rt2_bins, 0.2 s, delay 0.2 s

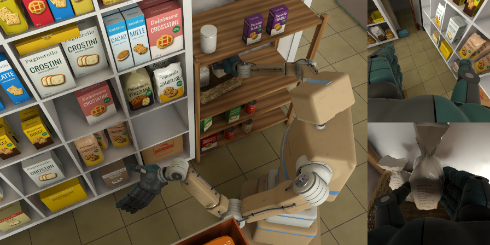R 472 -745 262, 53 -70 -48, -78 -62 3, 70, tips 0 -53 180, 43 43 184, 14 43 184, -14 43 184, -43 43 184. L 773 260 480, 82 15 -56, 18 -98 0, 156, tips 0 97 180, 43 -93 183, 14 -93 183, -14 -93 183, -43 -93 183. Camera 379 852 1925, 12 -55 -83, -99 -17 -4

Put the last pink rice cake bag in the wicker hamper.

0 137 110 109 130 125 131 165 128 128 128 128 128 128 128 128 128 128 128 128 128 128 128 128 128 128 128 128 128 0 128 128 128 128 128 128 128 128 128 128 128 128 128 128 128
